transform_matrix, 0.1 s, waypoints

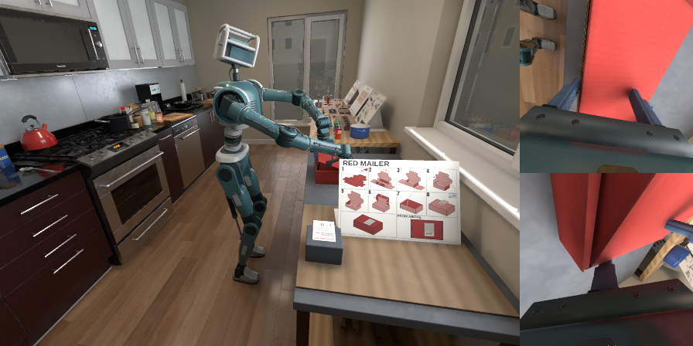R 638 -83 78, 22 66 -72, -43 73 53, 0. L 515 -25 115, 8 0 -100, 100 0 8, 84. Base. Camera 415 -1382 648, -19 89 -42, 98 18 -6
right matrix: -0.877 -0.426 0.223 0.638 -0.188 0.730 0.657 -0.083 -0.443 0.534 -0.720 0.078; gripper: 0.000
left matrix: -0.002 0.996 0.084 0.515 1.000 0.001 0.004 -0.025 0.004 0.084 -0.996 0.115; gripper: 0.084
base: 0.000 0.000 0.000

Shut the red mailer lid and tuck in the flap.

right matrix: -0.878 -0.427 0.216 0.637 -0.193 0.730 0.656 -0.082 -0.438 0.534 -0.723 0.075
left matrix: -0.002 0.994 0.105 0.508 1.000 0.002 -0.001 -0.025 -0.001 0.105 -0.994 0.109; gripper: 0.101
base: 0.000 0.000 0.001
